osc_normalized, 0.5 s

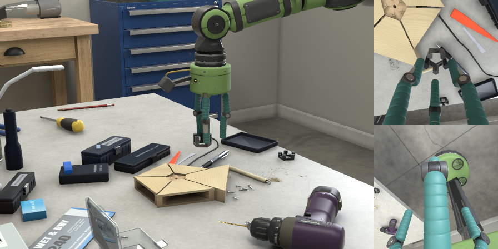R 408 -46 1075, 0 0 -100, 0 -100 0, 102. L 449 563 845, 1 0 -100, 97 24 1, 43. Camera -507 1159 1192, 84 -47 -28, -50 -87 -1

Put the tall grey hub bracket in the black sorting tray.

[-0.003, -0.092, 0.000, 0.000, 0.000, -0.001, -1.00, 0.279, -0.573, -0.002, 0.000, 0.002, -0.537, 0.20]
